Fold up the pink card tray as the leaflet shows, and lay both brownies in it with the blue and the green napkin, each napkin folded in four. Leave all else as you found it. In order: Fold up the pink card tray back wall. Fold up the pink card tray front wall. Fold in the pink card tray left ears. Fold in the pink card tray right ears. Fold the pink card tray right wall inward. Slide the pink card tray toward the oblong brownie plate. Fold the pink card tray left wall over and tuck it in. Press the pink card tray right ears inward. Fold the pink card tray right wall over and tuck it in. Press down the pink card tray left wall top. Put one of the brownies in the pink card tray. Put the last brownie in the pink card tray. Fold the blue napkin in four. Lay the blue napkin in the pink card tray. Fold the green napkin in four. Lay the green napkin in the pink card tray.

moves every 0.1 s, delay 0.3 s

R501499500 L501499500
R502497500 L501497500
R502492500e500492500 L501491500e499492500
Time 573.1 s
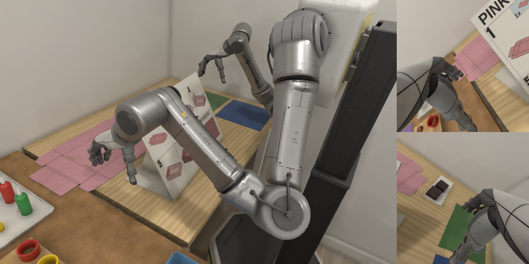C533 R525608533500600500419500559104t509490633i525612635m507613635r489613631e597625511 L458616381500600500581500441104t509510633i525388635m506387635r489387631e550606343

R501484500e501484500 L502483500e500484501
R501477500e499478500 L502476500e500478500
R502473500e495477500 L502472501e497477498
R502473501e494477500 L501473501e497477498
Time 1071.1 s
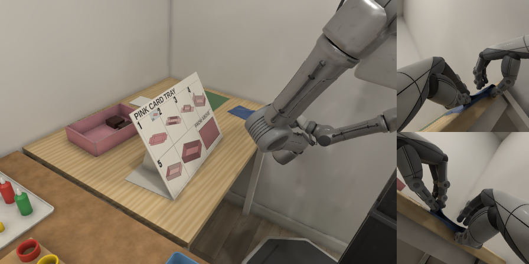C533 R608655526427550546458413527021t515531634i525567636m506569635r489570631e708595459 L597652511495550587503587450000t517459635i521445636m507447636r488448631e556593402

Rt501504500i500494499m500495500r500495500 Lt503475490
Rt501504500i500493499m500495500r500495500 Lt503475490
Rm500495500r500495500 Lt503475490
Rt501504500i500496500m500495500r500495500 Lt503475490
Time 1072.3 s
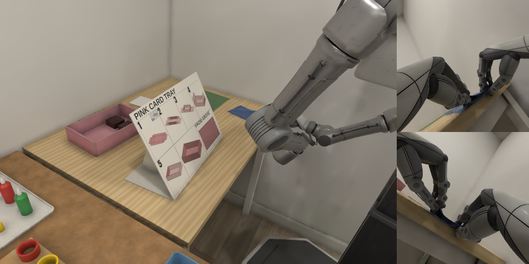C533 R608655526427550546458413527000t517539635i525555636m507556636r489552632e708595459 L597652511495550587503587450000t517459635i521445636m507447636r488448631e556593402

Rt503526490 Lt503475490
Rt503526490i497486494 Lt503475490
Rt503525490 Lt503475490
Rt503525490 Lt503475490
Rt503525490 Lt503475490
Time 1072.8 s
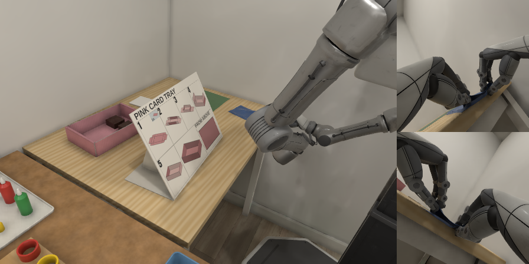C533 R608655526427550546458413526000t517540635i523555636m506556636r489551632e708595459 L597652511495550587503587450000t517459635i521445636m507447636r488448631e556593402

Rt503525490 Lt503475490
Rt503525490 Lt503475490
R501499498t503525490 L501499497t503475490
R503499496t503525490 L503500495t503475490
R505500494t503525490 L505500493t503475490
R506500493t503525490 L505500493t503475490
R506499494t503525490 L505500493t503475490e500500499
R506499494t503525490 L505500493t503475490
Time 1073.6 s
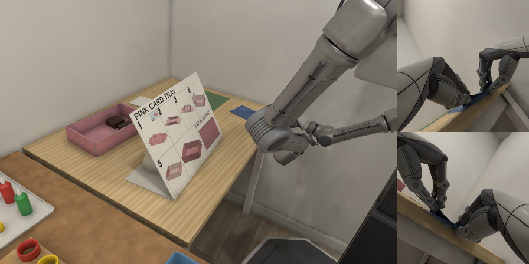C533 R608655525427550546458413526000t517540635i523555636m506555636r489551632e708595459 L598652510495550587503587450000t517459635i521445636m507447636r488448631e556593401

R504499496t503525490 L503499495t503478491i500513495m499507496r500499500
Rt503525491 L502498497t502485495i502508497m499504498r500498500
Rt503525491 L501497498t501496498i502500499m499497499r500494500
Rt503524490 L500497498t500500499i502495500m500495499
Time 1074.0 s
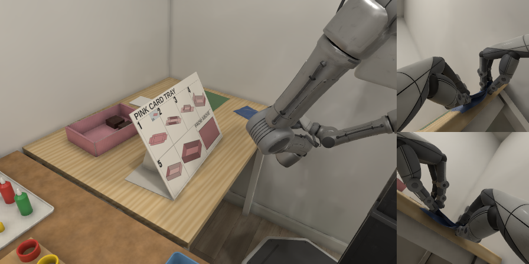C533 R611656523427550546458413527000t517541635i523555636m506554636r489551632e710594457 L600652508495550587503587450000t517459635i522445636m507447636r488448631e557594400

Rt503524490 L499497499t500499499i500497499m500496499r500496500
Rt503524490 L499497499t500501500i500496500m500496500r500497500
Rt503524490 L500497496t500503500i500496500m500496500r500496500
R500499498t503524490 L501498491t499504500r500496500
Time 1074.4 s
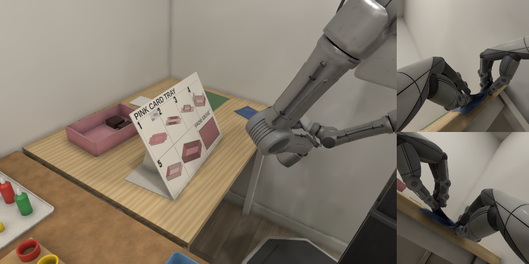C533 R611655523427550546458413527000t517541635i523556636m506554636r489551632e710594457 L600651507495550587503587450000t517458634i525442636m506443635r488443631e556594400

Rt503524490 L501498488t499504500i500497500m500497500r500496500
Rt503524490 L501498488i500497500m500498500
Rt503524490 L501499488t499503500i500497500m500497500r500496500
Rt503524490 L501499488i500497500m500497500
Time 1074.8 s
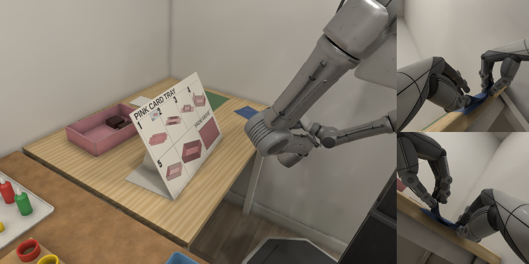C533 R611655523427550546458413527000t517541635i523555636m506554636r489551632e710594457 L600651505495550587503587450006t517461634i525438635m506438635r488438631e555594398

Rt503524490 L501499488t499503500i500497500m500496500r500497500
Rt503524490 L501499488r500498500
Rt503524490 L500502490t499503500i500497500m500497500r500497500
Rt503524490 L500506494e502501502
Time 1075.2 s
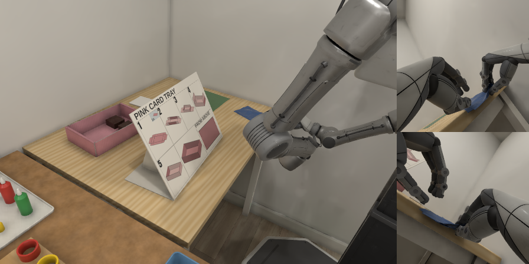C533 R611655523427550546458413527000t517541635i523555636m506554636r489551632e710594457 L600650501495550587503587450013t516464634i525434635m506435635r488434631e554594395

Rt503524490 L500509498t499503500i500497500m500497500r500497500
Rt503524491 L500510500t499506500i500495500m500494500r500494500
Rt503524491 L501508499t499508500i500492500m500492500r500491500
Rt503524490 L501503499t498510499i500490500m500490500r500490500
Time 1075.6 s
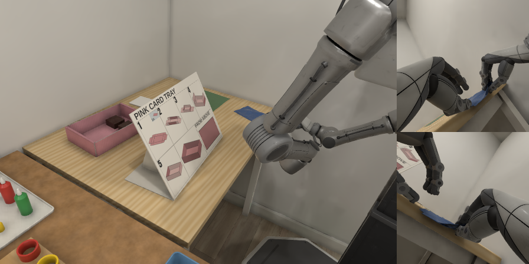C533 R611655522427550547458413526000t517541635i523555636m506553636r489551632e710594457 L600652498495550587503587451020t516467634i525431635m506431635r488431631e553595393

Rt503524490
Rt503524490 Lt499504500
Rt503524490 Lt500500501i500500501m500500501r501500500
Rt503524490 L499501503t500503500i500497500m500497500r500497500
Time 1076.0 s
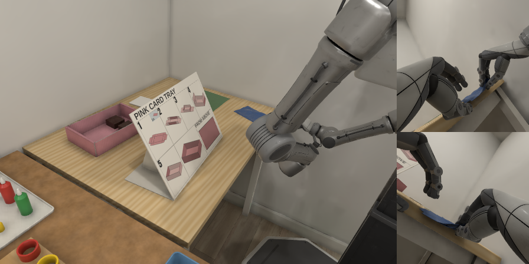C533 R611655523427550546458413527000t517541635i523555636m506554636r489551632e710594457 L601655498495550587503587451036t514475634i525423635m507423635r488422631e556595394

Rt503524490 L498504510t500499500i500501500m500501500r500501500
Rt503524490 L498504514t500502500i500498500m500498500r500498500
Rt503524490 L498502514t500501500i500499500m499500500r500500501
Rt503524490 L498500513m500498500r500498500
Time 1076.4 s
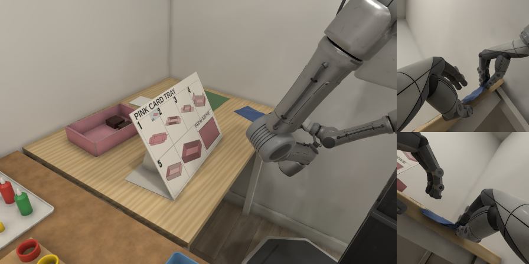C533 R611655523427550547458413526000t517541635i523555636m506553636r489551632e710594457 L600655499495550587503587451046t514480634i525418636m507418635r489418631e556595394

Rt503524491 L497499512m501500500r500501500
Rt503524491 L498498512m501500500r500499500
Rt503524490 L497498512t500499500i500501500r500501500
Rt503524490 L498497509t501496500i500504500m499504500r500504500
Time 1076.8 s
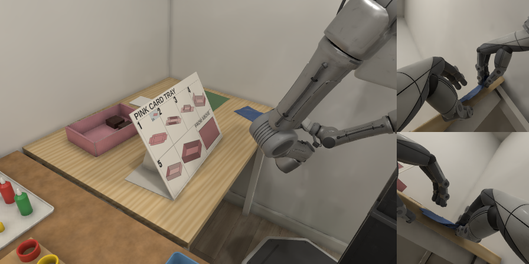C533 R611655523427550546458413527000t517541635i523555636m506553636r489551632e710594457 L599657505495550587503587451047t513481634i525417636m506417635r489417631e559595399

Rt503524490 L499496504i500503500m499502500r500504500
Rt503524490 L500495500t501489498i499506499m500503499e496498502
Rt503524490 Lt499500500i500501500m500501500e496498502
Rt503524490 Lt500495499i500504499m500503499r500504500
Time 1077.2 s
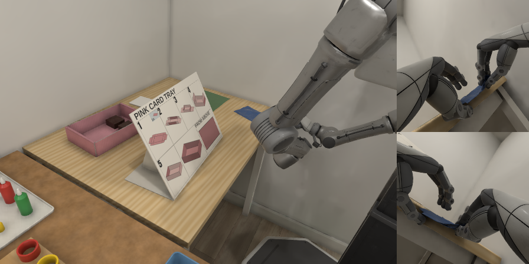C533 R611655523427550546458413527000t517541635i523555636m506553636r489551632e710594457 L598656510495550587503587450043t514479634i525420636m506420635r489420631e560594403

Rt503524490 Lt499504501i500499500m500499500r500501500
Rt503524490 Lt500499500i500502500m500502500r500503500
Rt503524490 Lt500498501i500503501m500504501r500505500
Rt503524491
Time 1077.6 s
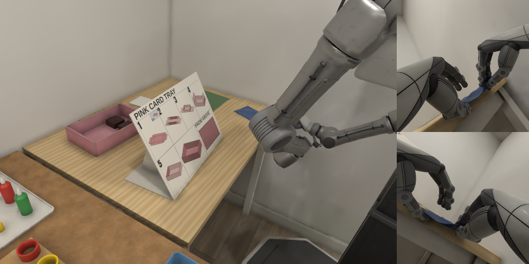C533 R611655523427550546458413527000t517541635i523555636m506553636r489551632e710594457 L598655510495550587503587450034t515474633i525424635m506422635r489423631e559594403

Rt503524491 Lt501496500i500504500m500505500r500505500
Rt503524490 Lt501495500i500506500m500505500r500505500
Rt503524490 Li500506500m500505500r500505500
Rt503524490 Lt501496500i500505500m500505500r500505500
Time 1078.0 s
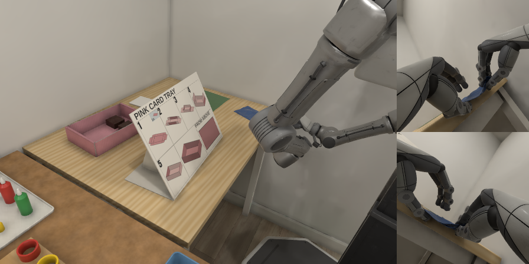C533 R611655523427550546458413527000t517541635i523555636m506553636r489551632e710594457 L598655510495550587503587450031t515473634i525426636m506425635r489427631e559594403

Rt503524490 Lt501496500i500506500m500505500r500505500
Rt503524490 Lt501496500i500506500m500505500r500505500
Rt503524490 Lt501496500i500506500m500505500r500505500
Rt503524490 Lt501496500i500506500m500505500r500505500
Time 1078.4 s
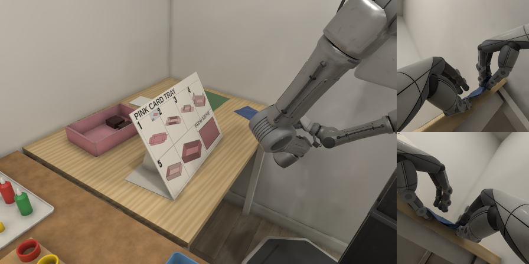C533 R611655523427550546458413527000t517541635i523555636m506553636r489551632e710594457 L598655510495550587503587450018t516467634i525433636m506432635r489434631e559594403

Rt503524490 Lt501496500i500506500m500505500r500506500
Rt503524490 Lt501496500i500507500m500505500r500506500
Rt503524491 Lt501495500i500507499m500506500r500506500
Rt503524491 Lt501495500m500506500r500505500
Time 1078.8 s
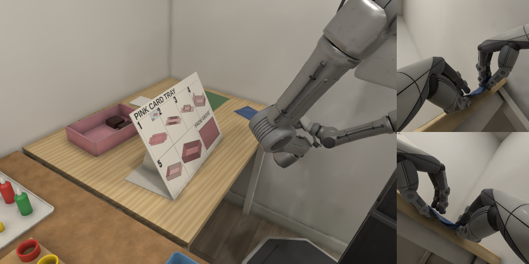C533 R611655523427550546458413527000t517541635i523555636m506553636r489551632e710594457 L599655510495550587503587450006t516462634i525441636m506439636r489441632e559594403

Rt503524490 Lt501494500m500506500
Rt503524490 Lt501496499i499502499m500503499
Rt503524490 L499500499t501489497i498507498m500504498
Rt503524490 Lt502481494i497511496m500506497
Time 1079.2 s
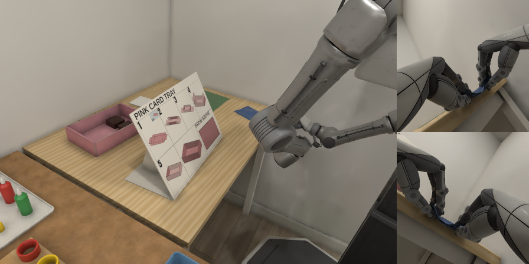C533 R611655523427550546458413527000t517541635i523555636m506554636r489551632e710594457 L599655510495550587503587450000t517460635i526446636m506445636r489448632e559594403

Rt503524490 Lt502481493i497512495m499507496
Rt503524490 Lt503478492i496513495
Rt503524490 Lt503477491i496514494m499508496
Rt503524490 Lt503475490i496515494m500508496
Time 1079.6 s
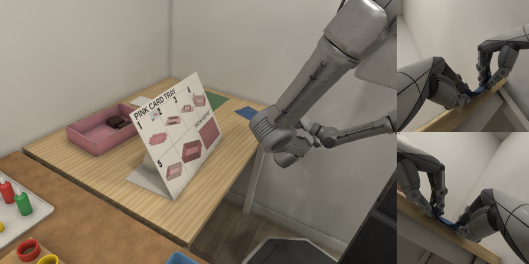C533 R611655523427550546458413527000t517541635i523555636m506553636r489551632e710594457 L599655510495550587503587450000t517459635i526445636m507445636r489449632e559594403

Rt503524491 Lt503475490
Rt503524491 Lt503475490
Rt503524490 Lt503475490i493511495
Rt503524490 Lt503475490
